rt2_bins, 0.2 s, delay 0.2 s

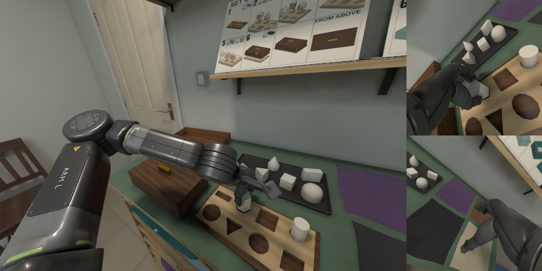R 440 -320 284, 0 0 -100, 100 0 0, 96, tips 15 -12 123, 21 106 124, 4 106 125, -13 107 122, -28 104 102. L 462 146 65, 3 2 -100, -99 11 -3, 35, tips 14 -21 124, 23 -71 125, 6 -70 125, -10 -43 56, -22 -42 50. Base. Head 34 17. Camera 162 52 429, 72 54 -43, 56 -82 -10

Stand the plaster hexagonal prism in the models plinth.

0 128 128 128 128 128 128 0 128 128 128 128 128 128 128 128 128 128 128 128 128 128 128 128 128 127 128 128 128 202 128 128 128 128 128 128 128 128 128 128 128 128 128 128 128 128 128 128 128 128
